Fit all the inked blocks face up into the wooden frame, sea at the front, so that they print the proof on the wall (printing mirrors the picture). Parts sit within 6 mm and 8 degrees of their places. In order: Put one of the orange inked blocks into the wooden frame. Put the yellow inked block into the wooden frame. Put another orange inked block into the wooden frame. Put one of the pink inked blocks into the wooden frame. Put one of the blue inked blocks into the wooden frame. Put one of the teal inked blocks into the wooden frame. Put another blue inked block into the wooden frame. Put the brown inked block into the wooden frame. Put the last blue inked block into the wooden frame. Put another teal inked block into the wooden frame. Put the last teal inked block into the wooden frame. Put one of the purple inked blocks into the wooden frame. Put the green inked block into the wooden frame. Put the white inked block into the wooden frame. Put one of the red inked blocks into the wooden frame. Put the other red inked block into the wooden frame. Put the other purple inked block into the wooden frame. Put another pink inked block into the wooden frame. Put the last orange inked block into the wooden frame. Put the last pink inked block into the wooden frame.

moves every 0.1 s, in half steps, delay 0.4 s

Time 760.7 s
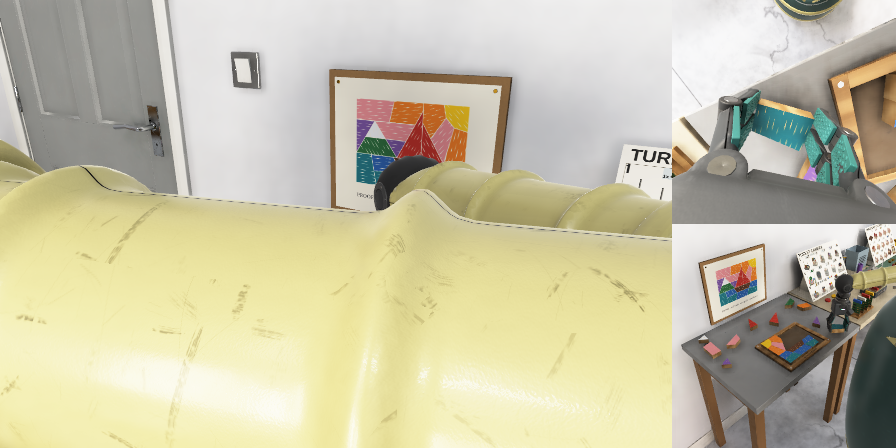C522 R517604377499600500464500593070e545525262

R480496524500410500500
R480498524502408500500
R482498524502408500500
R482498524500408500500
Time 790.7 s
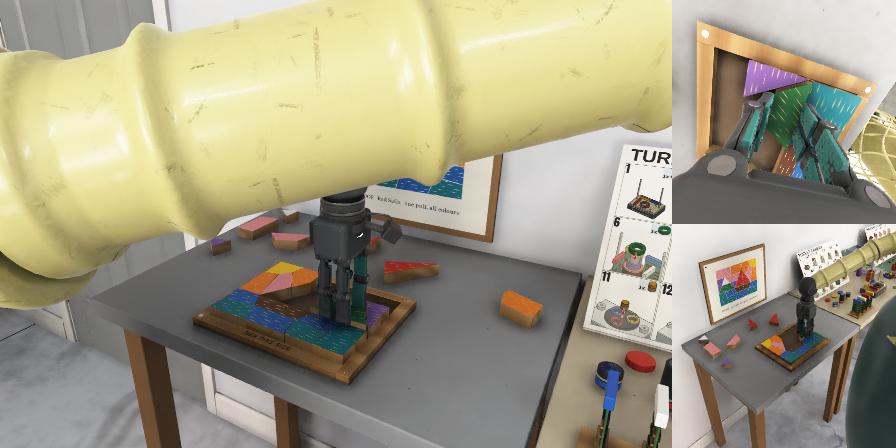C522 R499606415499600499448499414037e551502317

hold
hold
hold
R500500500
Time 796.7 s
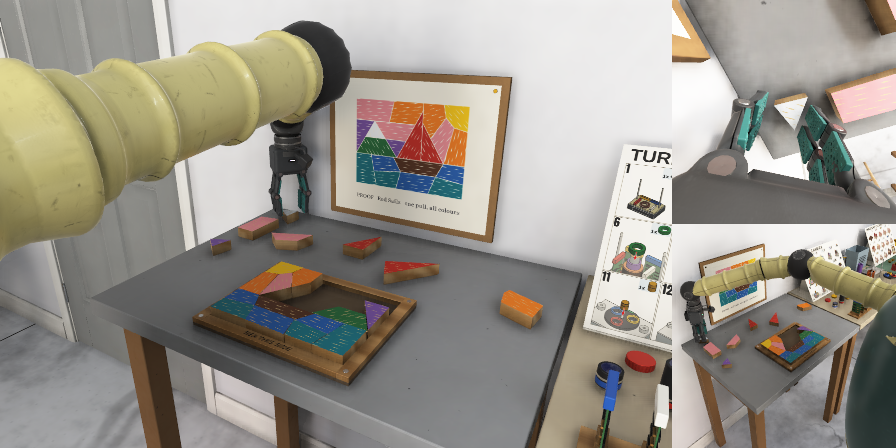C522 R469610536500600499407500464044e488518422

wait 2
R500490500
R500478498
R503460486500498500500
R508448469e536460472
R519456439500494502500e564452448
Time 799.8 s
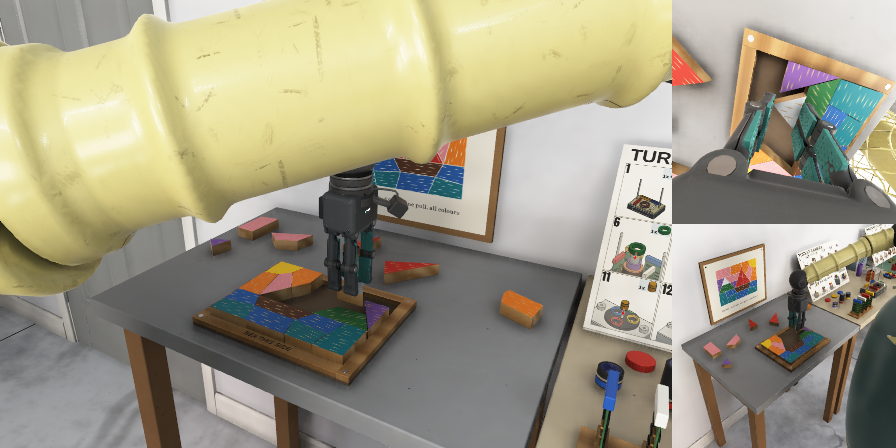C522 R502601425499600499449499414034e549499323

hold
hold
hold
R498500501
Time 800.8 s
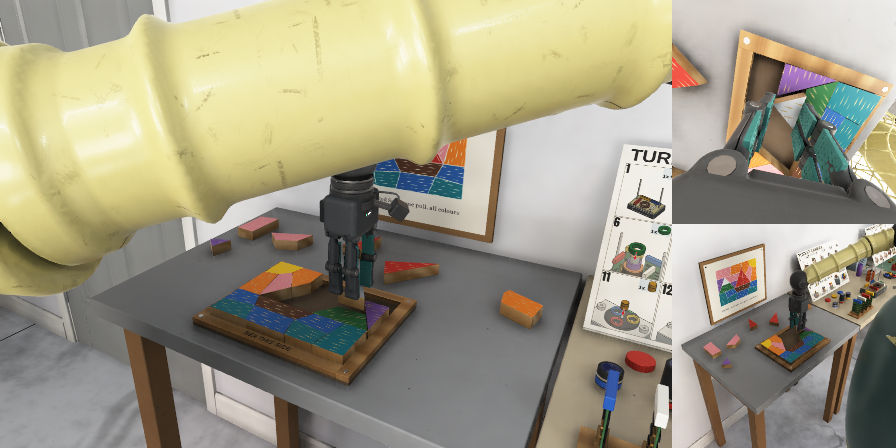C522 R502601425499600499449498414034e549499323

R498502500
R499502498
R499504498
R498506500
R498506500
R498506500
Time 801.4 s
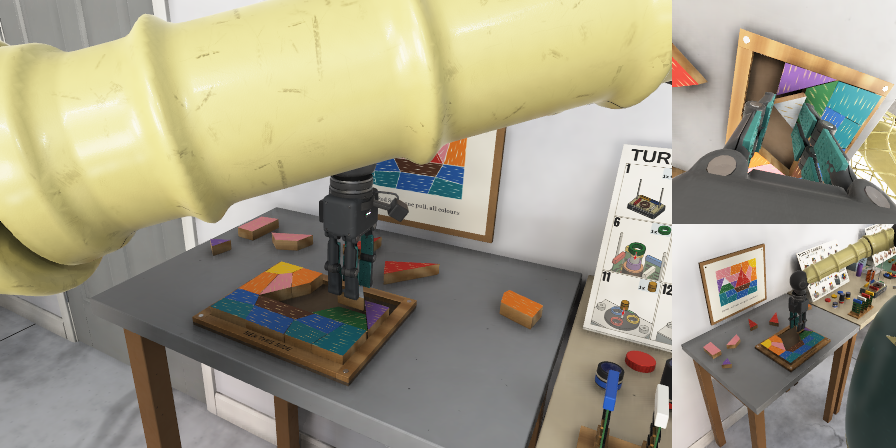C522 R502601424499600499449498414034e549499323

R500508498
R500510498e503510497
R500510498
R500510498
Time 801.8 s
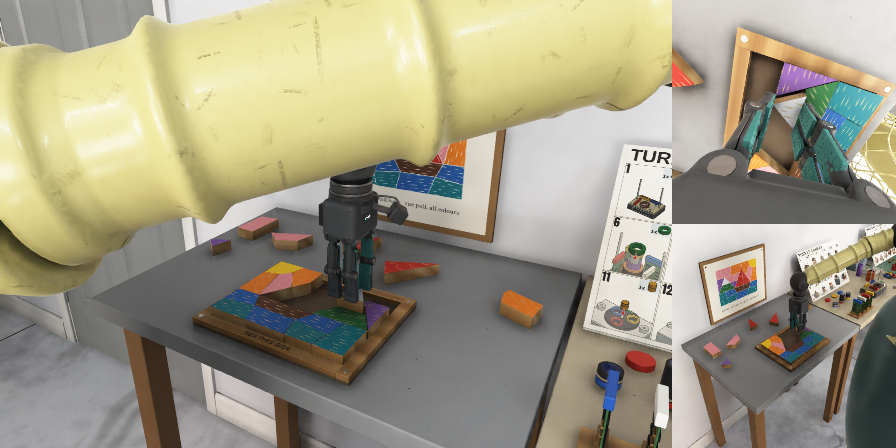C522 R502603424499600499449498414034e549500324

R500506500
R500506500
R500506500
R498506500
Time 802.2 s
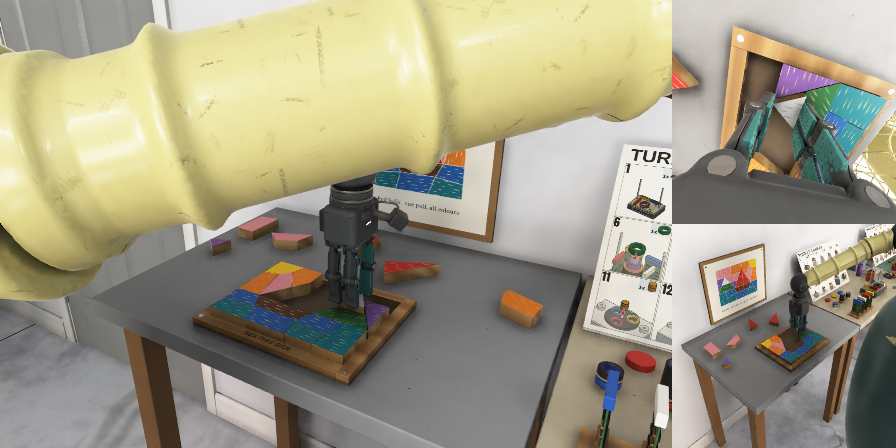C522 R502605424499600499449498414034e550501323

hold
hold
hold
hold
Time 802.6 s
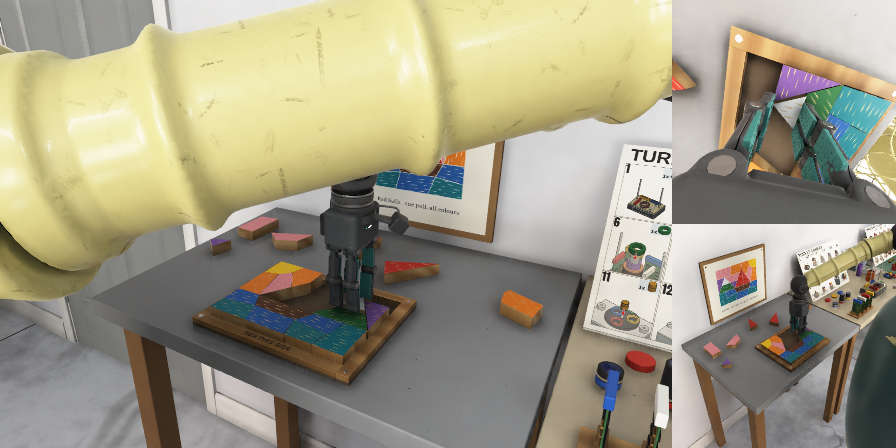C522 R503607424499600499449498414034e550502324

hold
R500500500500498500500
R502500500
hold
R500500500500500500515
R498500500500500500508
R498500500
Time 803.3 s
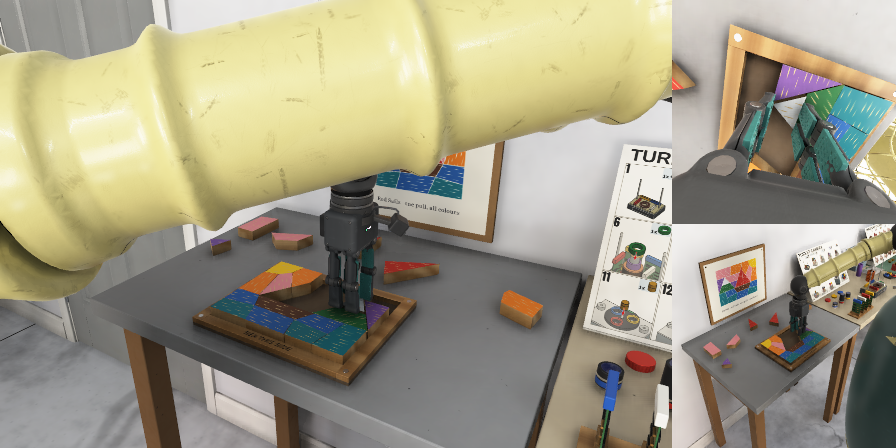C522 R503607424499600499449498414034e550502324

hold
R500498500
R500490500
R499478504
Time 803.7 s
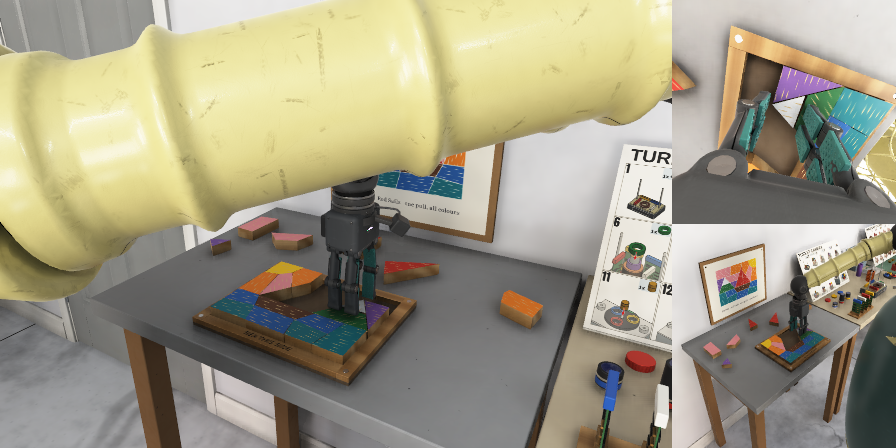C522 R503607424499600499449498414044e550502324

R500466518500494498500
R503458538500484498507e495486521
R506468565500472500500e493492546
R511484589500462500513e486490575
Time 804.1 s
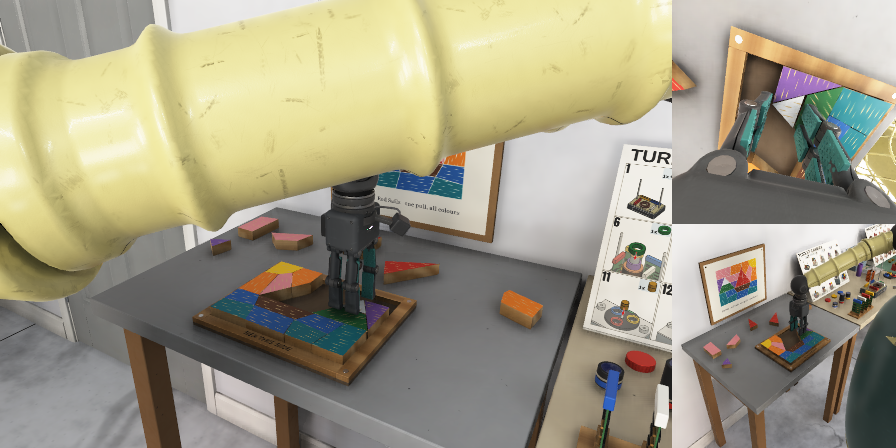C522 R503605424499600499449498414042e550501323

R513494606500452500500e482496590
R513498614500442500500e479504594
R515498615502438500500e477512593
R515498615502438499500e473514592
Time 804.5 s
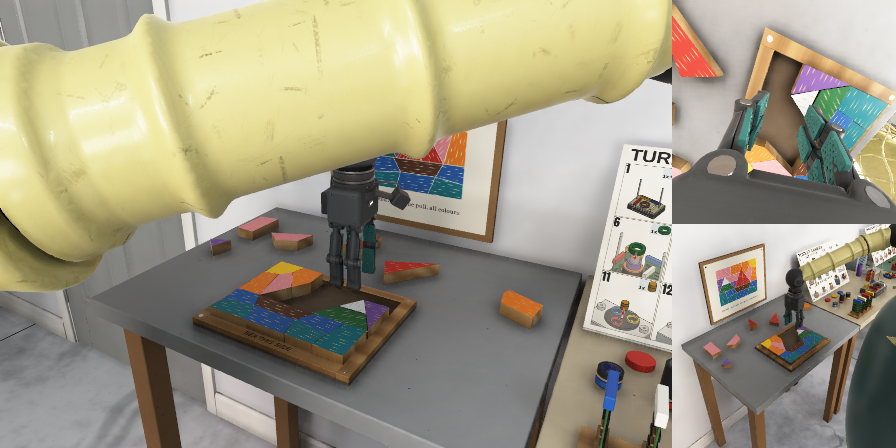C522 R504598434499600499464499407053e547498334

R512500608502446499500e473518584
R511502597502456499500
R511506581502466499500
R507508564502476499500
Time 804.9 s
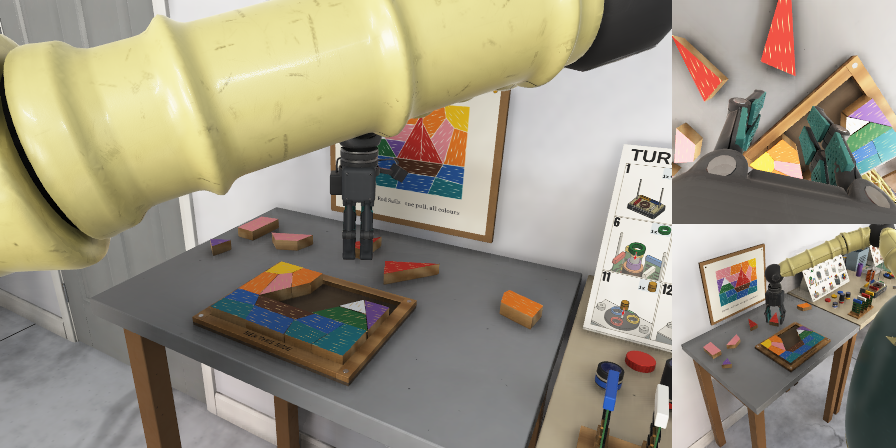C522 R508598459499600498507498400057e542500355

R504512540502486499500
R503512521
R502508509
R501502502502500500500
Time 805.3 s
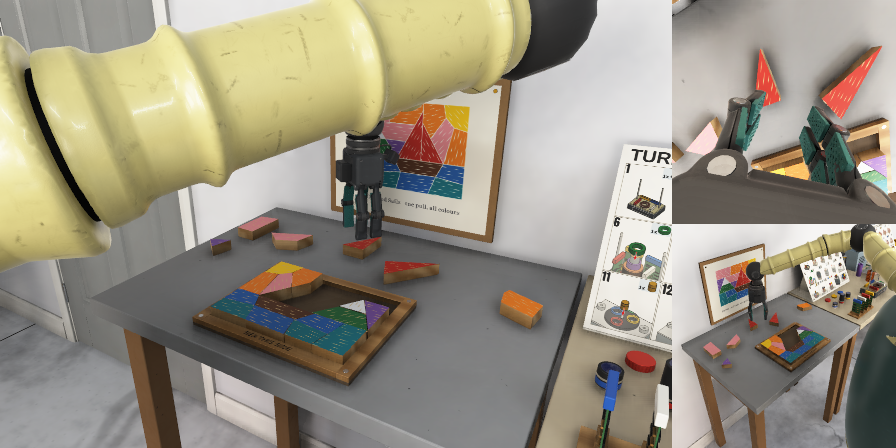C522 R510599481499600498539499408057e536504370

hold
hold
hold
R500506500e502510500
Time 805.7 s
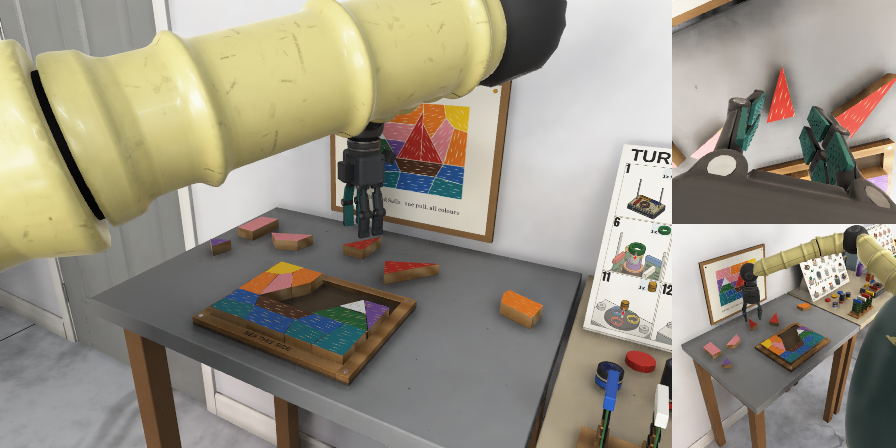C522 R510601484499600499541499409057e535505373

R500514500e501512502
R502524500e501514504
R502530500e501516504
R500528500500498500500e501516502
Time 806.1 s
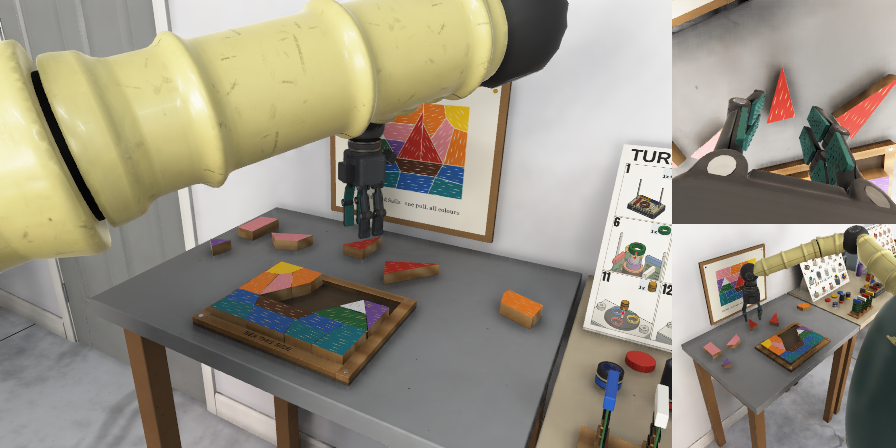C522 R511601484499600499541500409057e535506372

R498520500
R498514500
R499512498
R500508500
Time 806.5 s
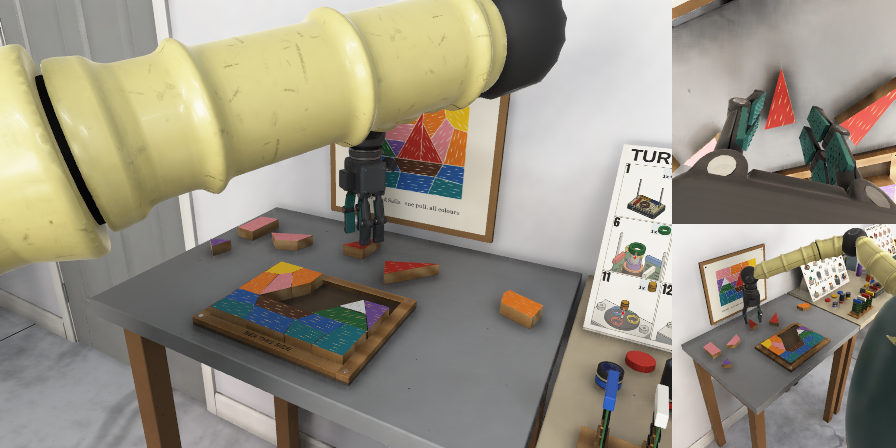C522 R511608484499600499542500409057e535509373

R500502500500500500478
hold
hold
hold
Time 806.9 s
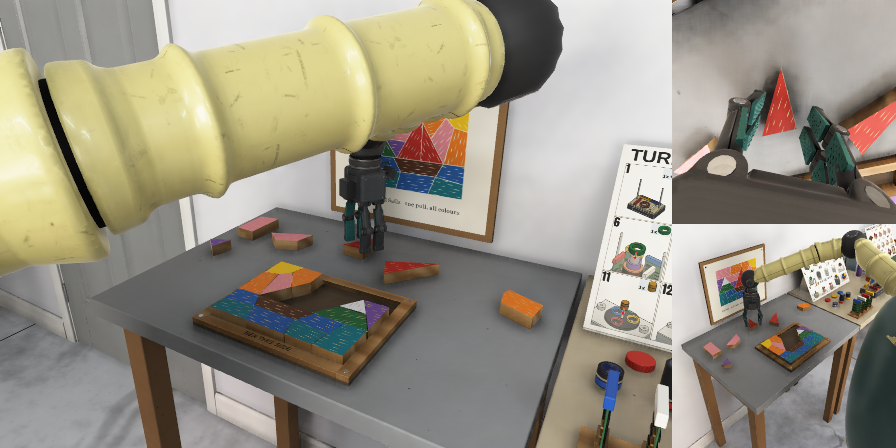C522 R511610484499600499542500409057e535510374

hold
hold
hold
hold
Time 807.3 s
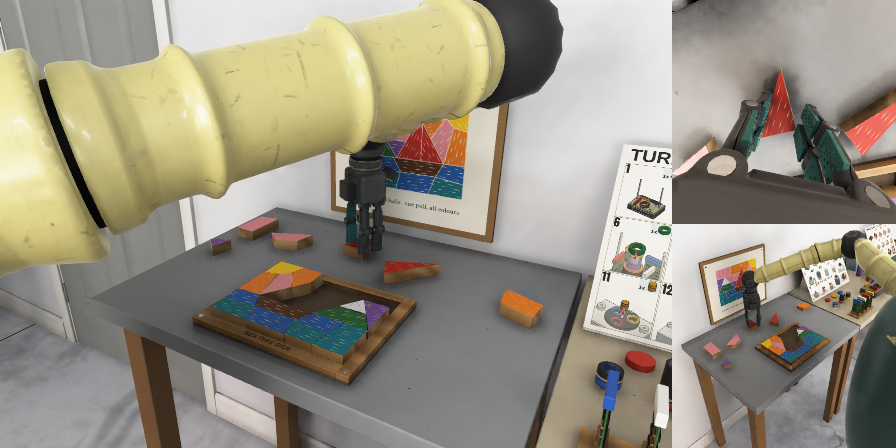C522 R511610484499600499542500409041e535510374

R498490500
R497478497
R492458490
R483448477e508474475
R465456448e517472457
R450476420498498500500e522474444
R441488407500496500500e524480438
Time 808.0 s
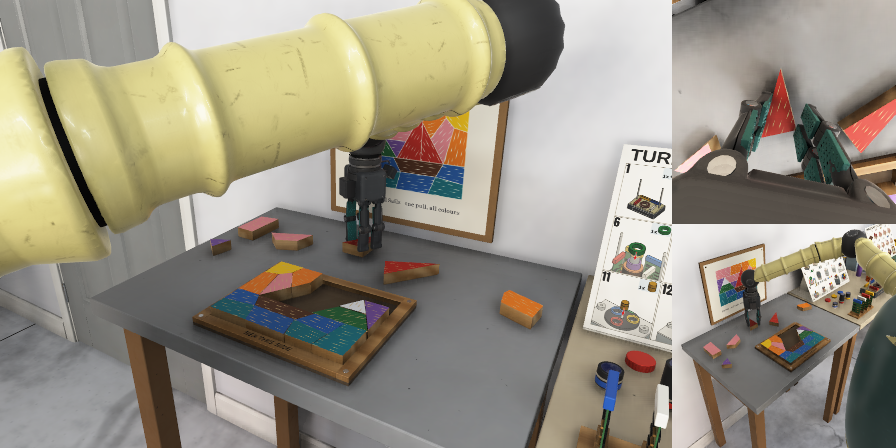C522 R510606483499600500542500409041e535507372

R435498404e521484441
R434500401498496501500e518486445
R434500401e517488447
R435502404498498501500e514492454
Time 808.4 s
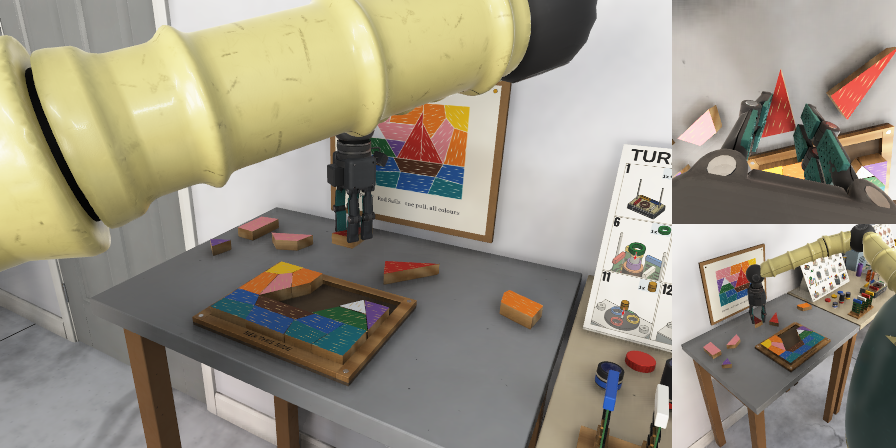C522 R501599467500600500543500410041e540501361

R438502408498496501500e513494456
R447504421e511498464
R460506438e509500473
R474508463
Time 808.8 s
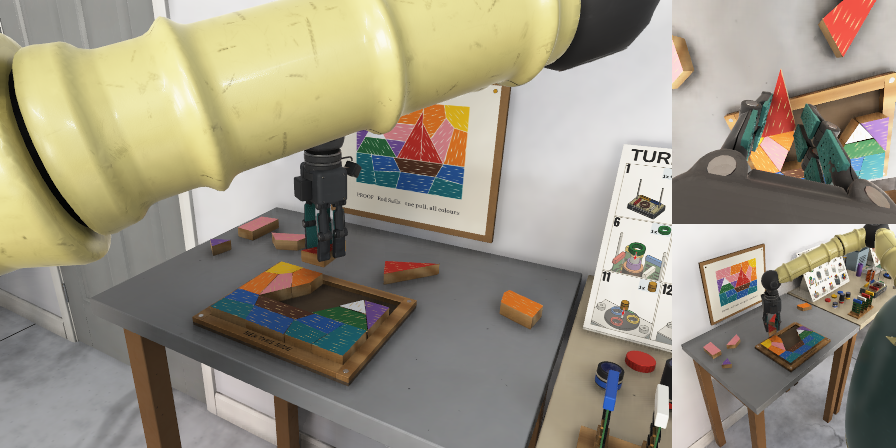C522 R488599448500600500545500411041e544498349

R486508482
R494506492500500500500
R497502495
R497500497
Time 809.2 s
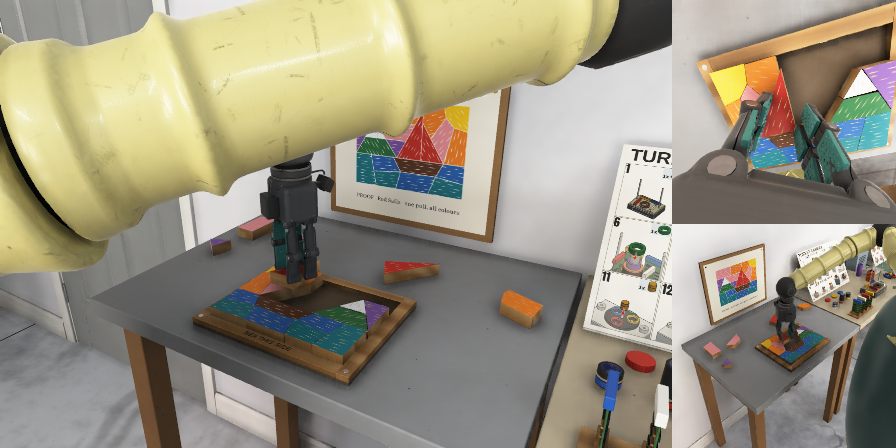C522 R478600432499600500546500411041e545498343

R498500500
hold
hold
hold
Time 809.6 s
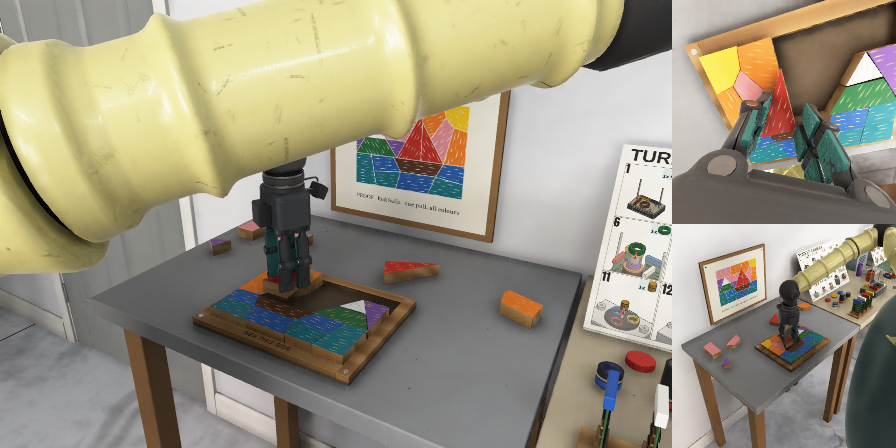C522 R477601431499600500546500411041e546498343

R500502500
R500504500
R500506500
R500506500498500500500
R500506500
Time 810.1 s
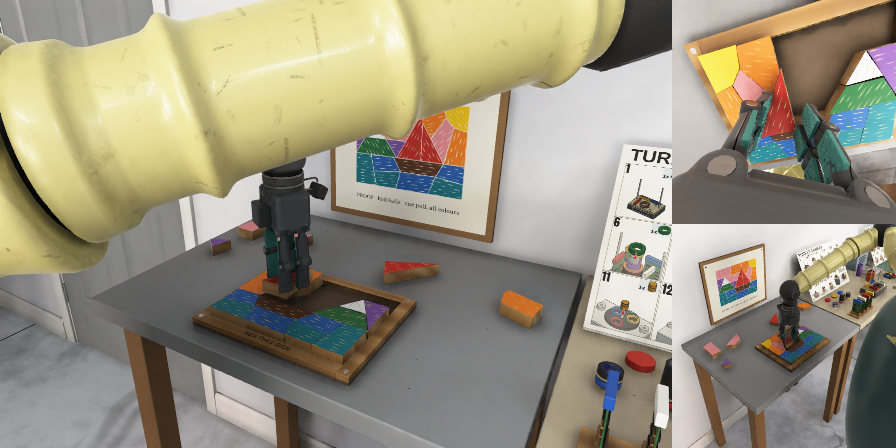C522 R477601431499600500546500411041e546499343

R498506500
R498506500
R496506501
R496506501
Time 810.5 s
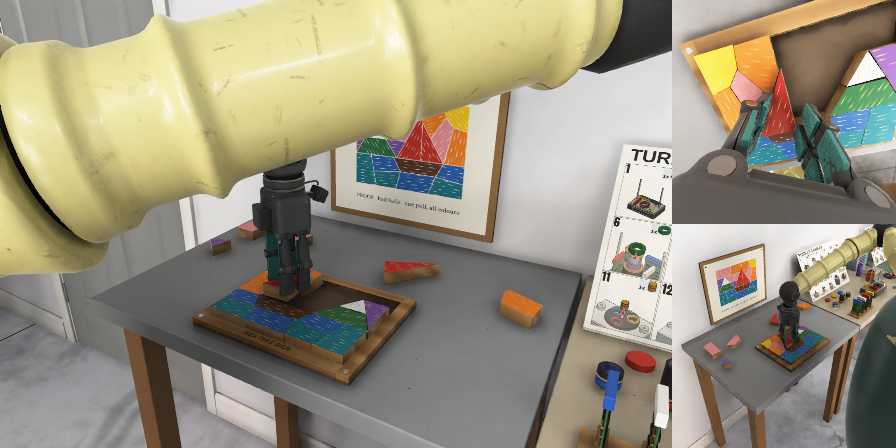C522 R477603431499600499546499411041e545499343

R496506501
R494506500
R494506499
R496508499
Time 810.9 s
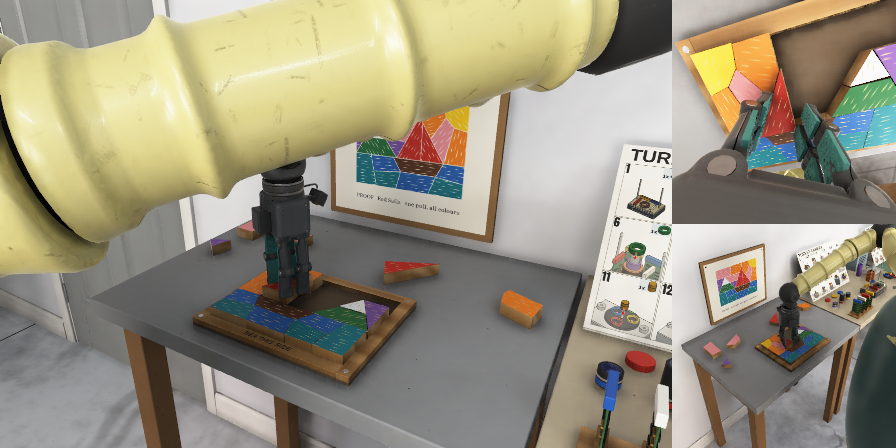C522 R476604431499600499546499411041e545499344

R498510500
R500508500
hold
hold
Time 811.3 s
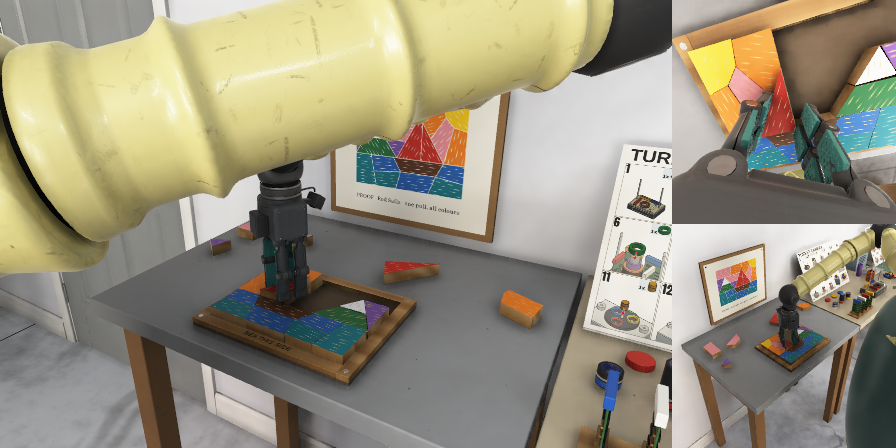C522 R475606431499600499546499411041e545500345

hold
hold
hold
R498500501
hold
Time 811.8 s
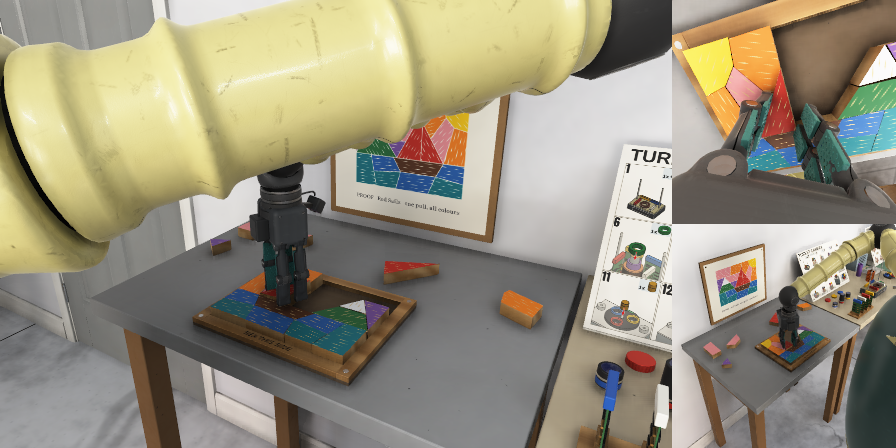C522 R476607431499600499546499411041e545500346

hold
R500500500500500500514
R500500500500500500508
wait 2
R498498500
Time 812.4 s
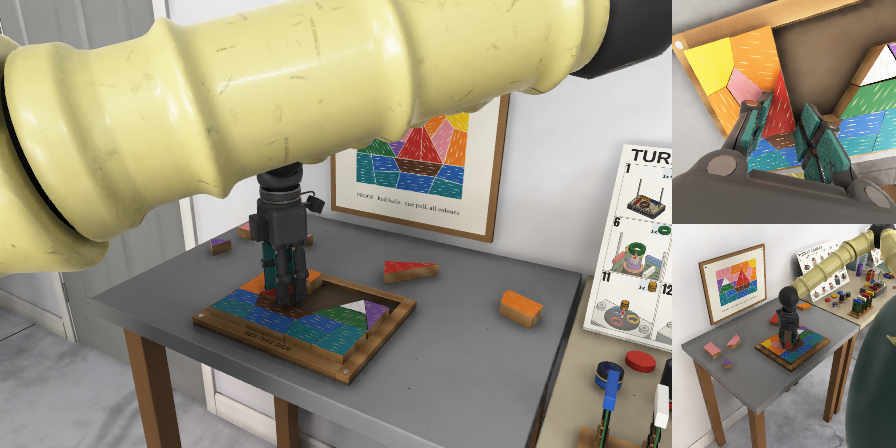C522 R475607431499600499546499411045e545500346

R498488500e501502496
R503476503500500500503
R521462514
R543456525500502500508
R570470542500506500500e504498484
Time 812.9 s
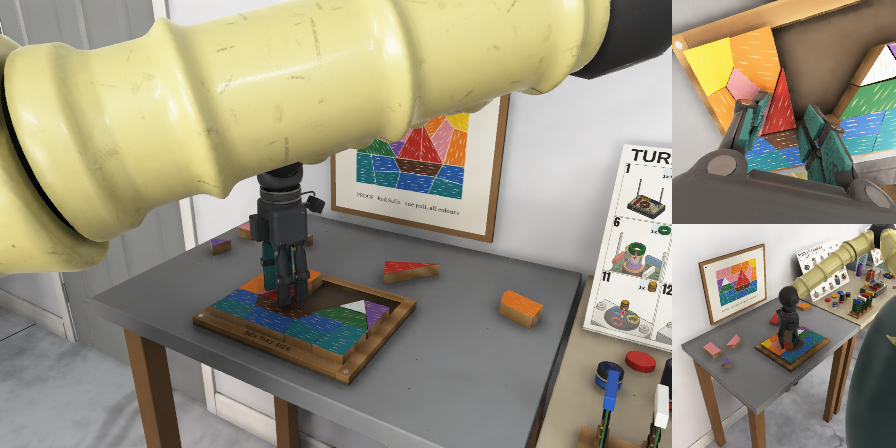C522 R475606431499600499546499411049e545500346

R593486556500508500505e504510493
R606498563500510500500e501512502
R608498564500510500500e500510510
R604498561500510498500e498510516
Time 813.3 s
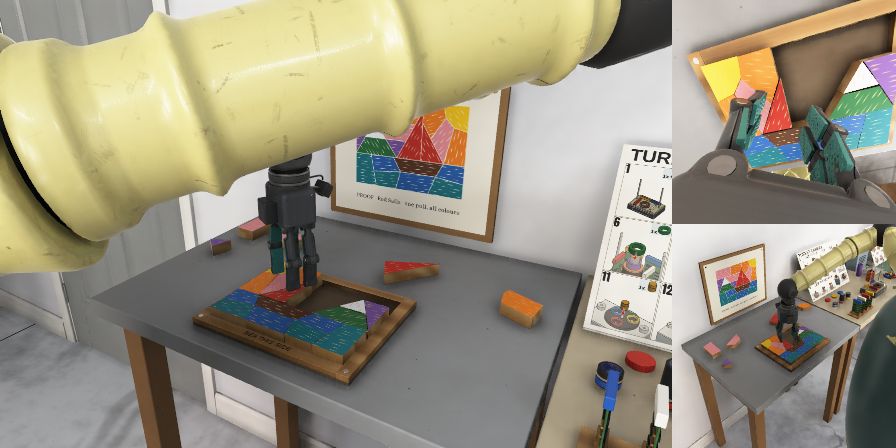C522 R482599435499600499545499411059e546498342

R601502560500510498500e497510522
R588508553500508498500e496514526
R569510544e496514524
R543514527500502498500
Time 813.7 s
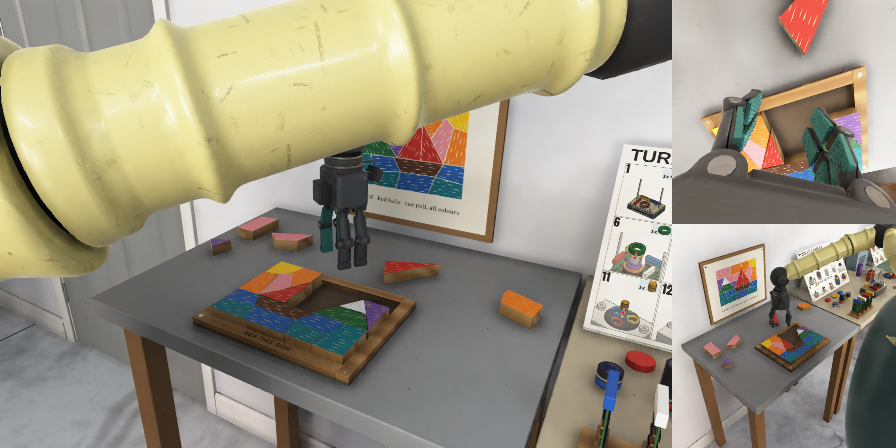C522 R506598449498600498538499408064e546501344

R519512513
R505508505
R501504502
hold
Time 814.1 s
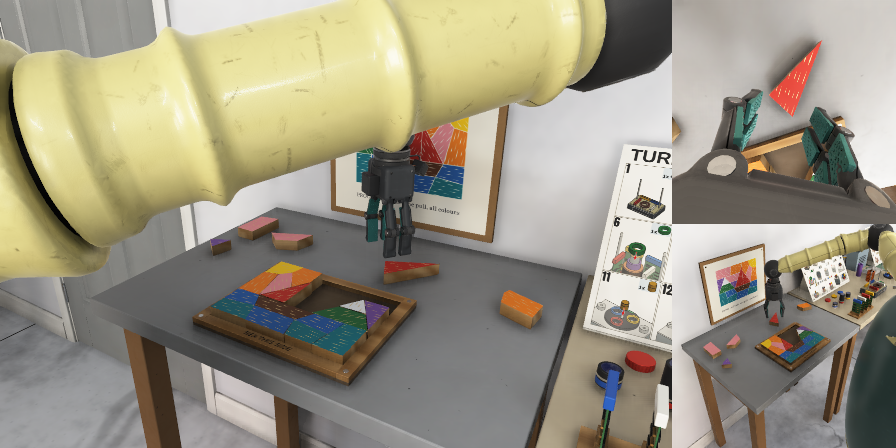C522 R523600459498600498534499406064e545504349

hold
hold
R498506500
R499514498
